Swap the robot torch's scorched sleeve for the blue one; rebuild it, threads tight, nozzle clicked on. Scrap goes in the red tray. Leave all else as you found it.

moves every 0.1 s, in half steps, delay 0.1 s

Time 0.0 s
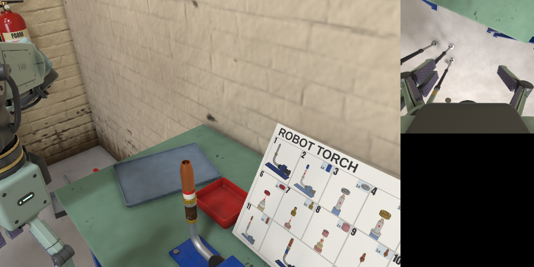C531 R441587322500600500584500446120e412554402

hold
B503498500
B511491500
B523482500
B535473500
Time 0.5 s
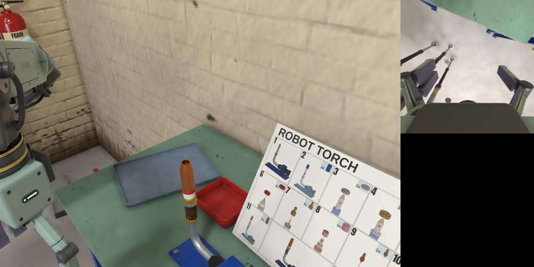C531 R445587323500600500584500446120e417554404

B544467500
B548463500
B551461500
B550462500
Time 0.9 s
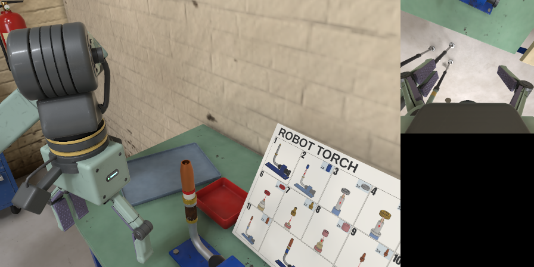C531 R468587332500600500584500446120e439554412

B546464500
B538470500
B530477500
B520486500
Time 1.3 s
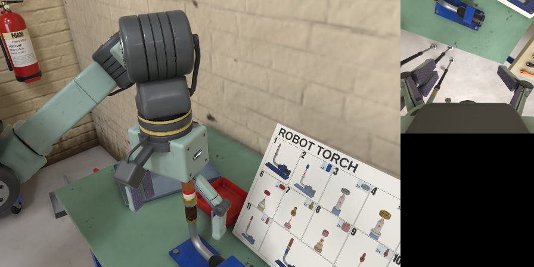C531 R489588339500600500584500446120e459555420

hold
hold
hold
hold
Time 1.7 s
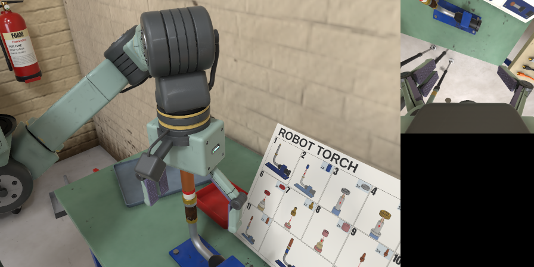C531 R490587340500600500584500446120e461554421

hold
hold
hold
hold
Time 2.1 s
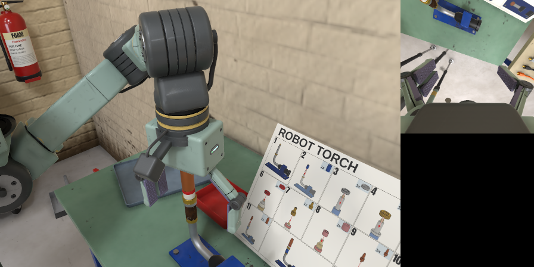C531 R490587340500600500584500446120e461554421

R499500516500500500460
R495500534500500500460
R492500558500500500460
R490500576500500500460
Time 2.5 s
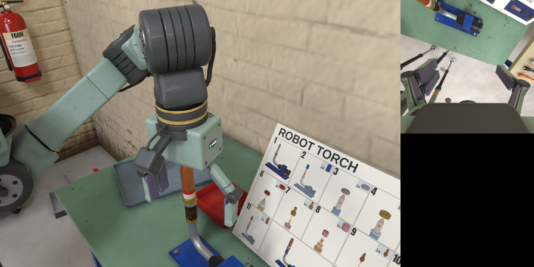C531 R490587346500600500584500446108e459555426

R488500594500500500460
R487500599500500500460
R486500601500500502460
R487500599502500502465
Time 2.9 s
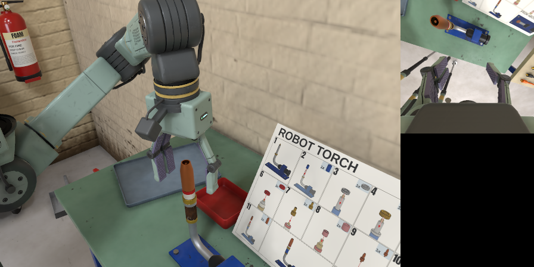C531 R487587366501600499584499446072e450560442

R488500596e445516558
R490500586e434498551
R492504568e443496539
R493508550
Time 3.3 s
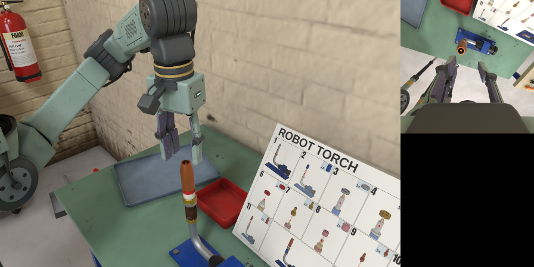C531 R485588384500600499584500446047e437562452

R496514528
R499516512
R500512502
R500506500
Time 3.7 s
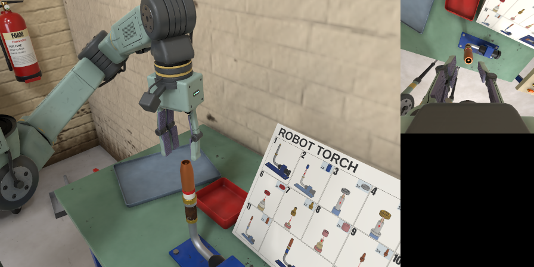C531 R484591387500600500584500446047e435564455

hold
R500502502
hold
hold
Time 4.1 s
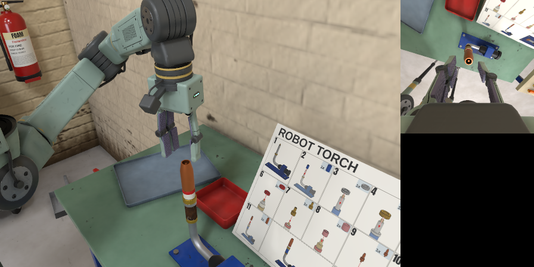C531 R484591388500600500584500446047e435564455

hold
R502514498500500500490
R507528497
R505544497
R503550497e490506510
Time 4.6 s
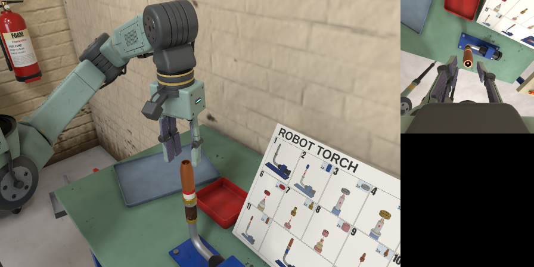C531 R485596387500600500584500446037e436567456

R500546500e480490508
R500538500e482490506
R500524500
R502516500
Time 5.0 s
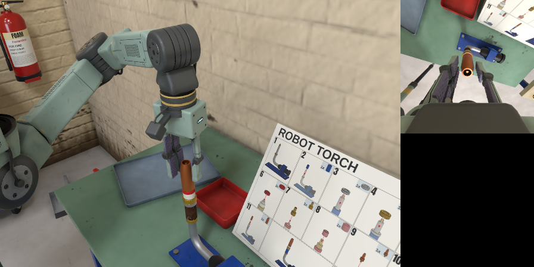C531 R485604387500600500584500446037e433566457

hold
hold
R498500500
R500500500500500500479
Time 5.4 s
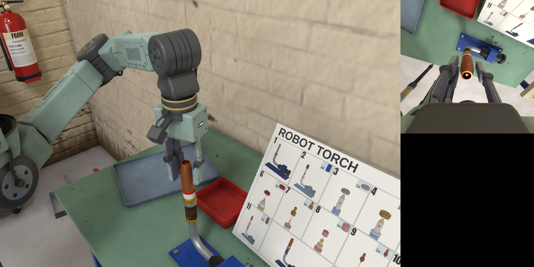C531 R485605387500600500584500446037e433566457

R500500500
hold
hold
hold
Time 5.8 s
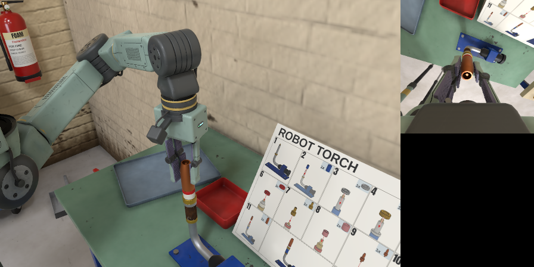C531 R485605387500600500584500446026e433566457

hold
hold
hold
hold
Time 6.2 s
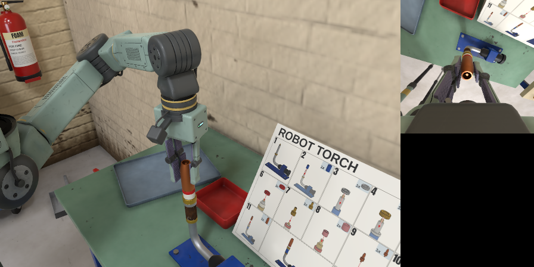C531 R485605387500600500584500446025e433566457

hold
R500484500500504500500
R500464500500506500500
R500442500500508500500
R498432500500510498500
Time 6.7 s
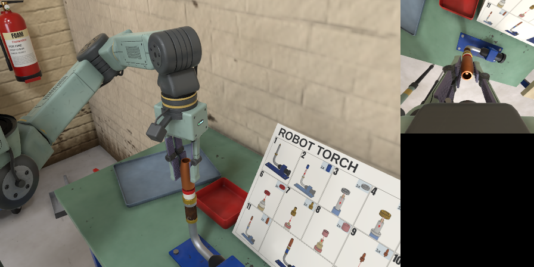C531 R485601387500600500583500444025e433564456

R500438500500512500500
R497444503500512500500
R491456514500512500500
R482472529500512500500
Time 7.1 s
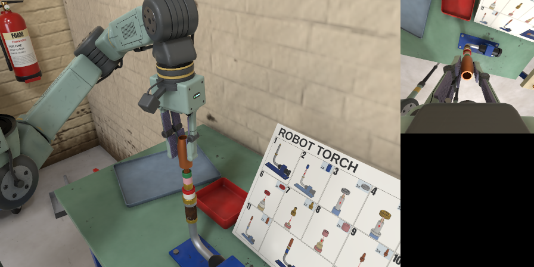C531 R485588388500600500578500437025e433561454

R471488551500512500500e458508526
R461502565500512500500e427502535
R453520578500512500500e411512542
R447536583502512502500e401516542
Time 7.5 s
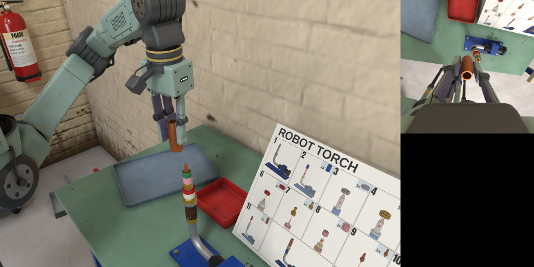C531 R478587399501600500572499431025e420563461

R450554581502510502500e394518536
R453564576502510502500e392518528
R454568572500512500500e389518519
R456566570500512500500e399526515
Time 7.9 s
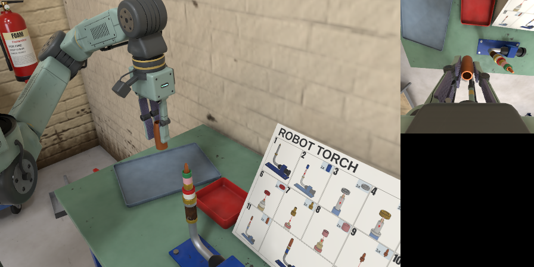C531 R468598415500600500566500425025e397567468

R455568574500512500500e398526509
R453570574500512500500e403532504
R453570574500512500500e401520493
R456568570502510500500e414526492
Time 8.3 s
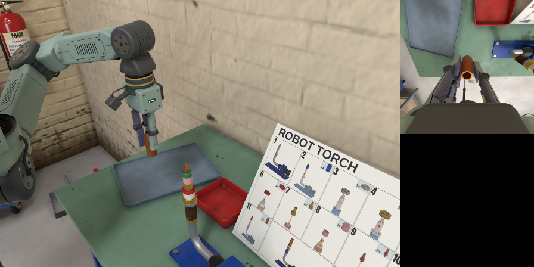C531 R458613430500600499559499420025e376573469

R456570570502510500500e424546494
R457574568502512500500
R463584558500512500500
R475592542500512500500
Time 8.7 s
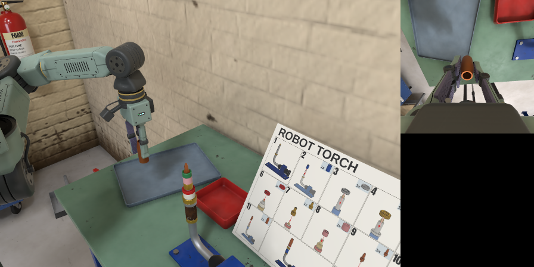C531 R449628445500600500553500415025e362585467

R485598523502512500500
R494596511502512500500
R500576502502510500500
R500556498500510500500
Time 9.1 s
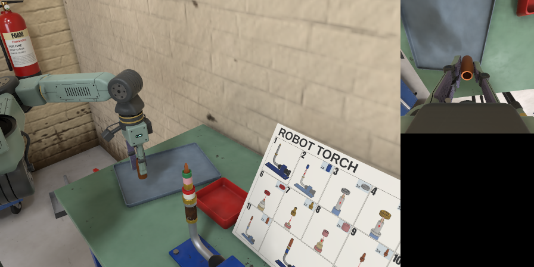C531 R446648449500600500545500411025e358596467

R500534498500508500500
R500522500
hold
R502502500
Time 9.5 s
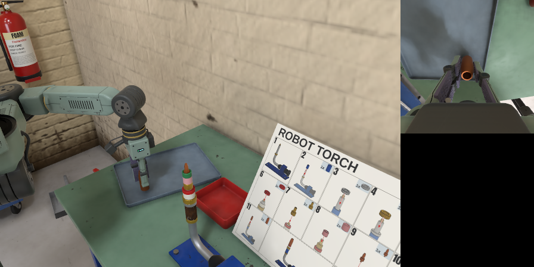C531 R447655449500600500541500409025e358599467

hold
R500500500
hold
R500502500
R500504500
R500506500
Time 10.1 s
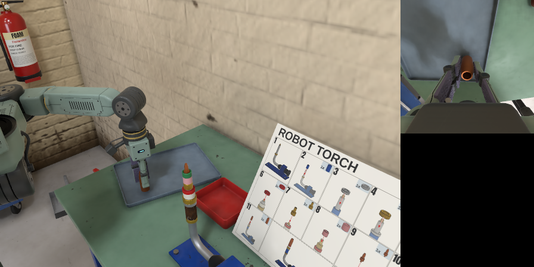C531 R447656449500600500541500409025e358599467

R500508500
R500508498
R500508498
R500506500
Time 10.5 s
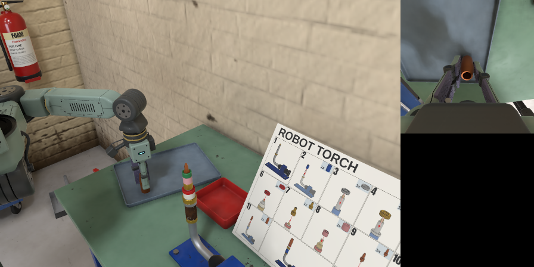C531 R447657449500600500542500409025e359599467

R500500500
hold
hold
hold
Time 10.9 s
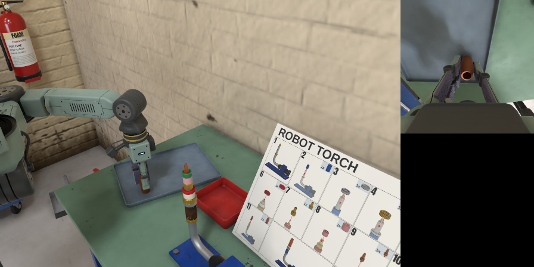C531 R447657449500600500541500409025e359599467

hold
hold
R498500500500500500517
hold
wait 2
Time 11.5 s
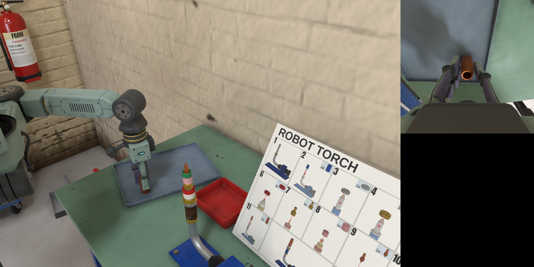C531 R446657449500600500541500409037e358599467

hold
hold
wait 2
R500482500500504500500
R500460500500508500500
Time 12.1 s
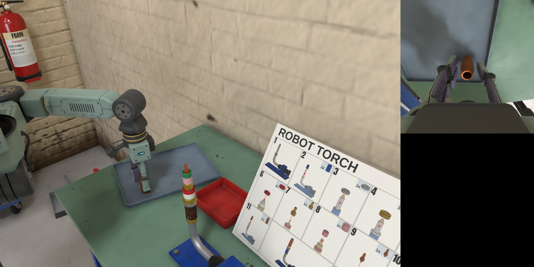C531 R446657449500600500541500409042e358599467

R503432497500512500500
R508414490500514500497
R516406475500514500500
R525404460500516500500
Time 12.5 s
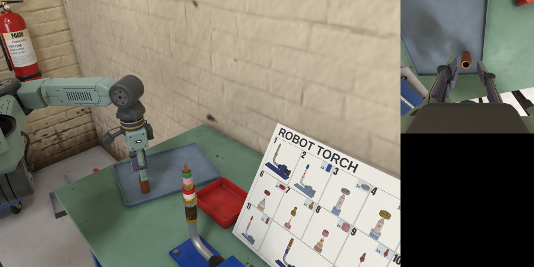C531 R448642447500600500533500406041e361590468

R535412444500516500500
R543420434500516500500
R546424428500514500500
R547424426498514502500
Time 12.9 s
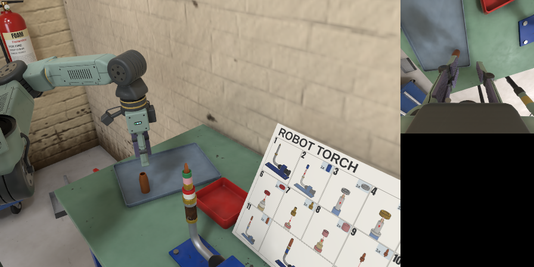C531 R455624436500600501522501403039e375579470

R545426426498514502500
R547426426498516500500
R547426426500516500500
R544426428500514500500e581440475
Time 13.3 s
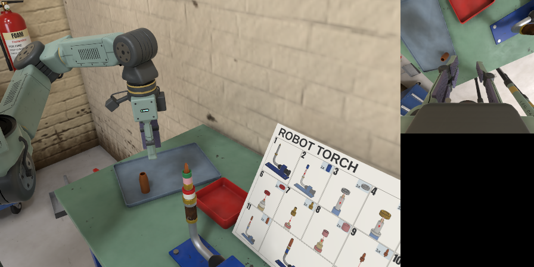C531 R464609420500600500512500401040e393567468

R547426426498514500500e579440468
R547432426498514500500
R550444421498516500500
R553458415500516500500e606484465
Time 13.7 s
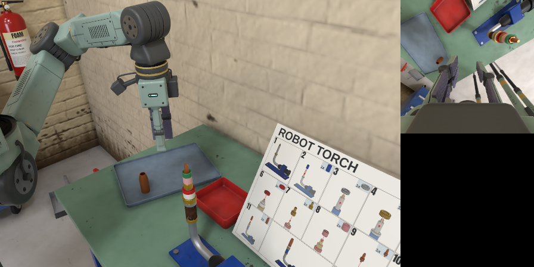C531 R474594405500600500502500400040e410556460

R547480422500514500500e599500468
R541496433498514498500
R528512455498514498500
R517524469500514500500
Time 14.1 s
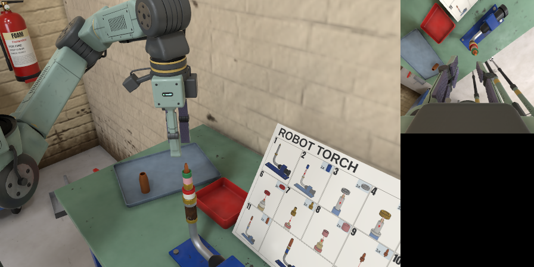C531 R483590390500600500491500400039e427555454

R510530484500510500500
R503526495498506498500
R500516500
hold
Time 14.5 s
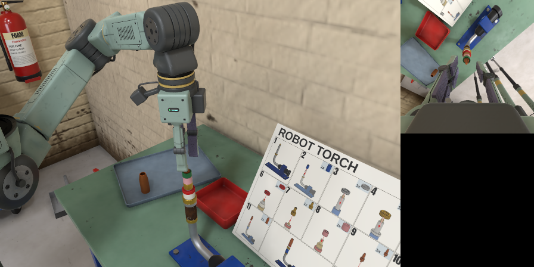C531 R485596387500600500484500401039e429558455

R502502500500500500500
hold
hold
hold
